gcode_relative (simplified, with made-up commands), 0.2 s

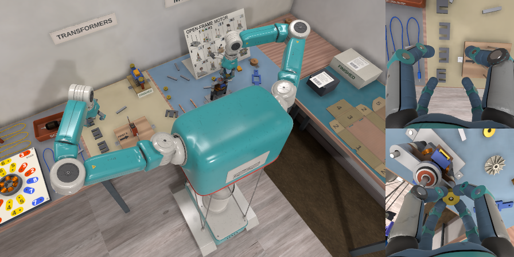R 370 -222 151, 1 0 -100, 0 -100 0, 18, tips 0 -13 122, 15 0 123, 0 19 124, -16 0 123. L 374 461 230, 32 3 -95, 73 -64 22, 60, tips 0 37 123, 37 0 123, 0 -37 123, -37 0 123. Base. Camera -385 391 1128, 47 -26 -84, -47 -88 1

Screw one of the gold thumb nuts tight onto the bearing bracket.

T1 G91 G1 X-0.6 Y-0.6 Z0.8 A0.0 B0.0 C0.0 S5.4
T1 M100 (thumb) 0.0 -14.9 8.3
T1 M100 (index) 26.0 -2.0 16.0
T1 M100 (middle) 0.0 28.6 17.1
T1 M100 (ring) -25.1 -2.0 15.0
T2 G91 G1 X0.0 Y0.0 Z0.0 A0.0 B0.0 C0.0 S60.3
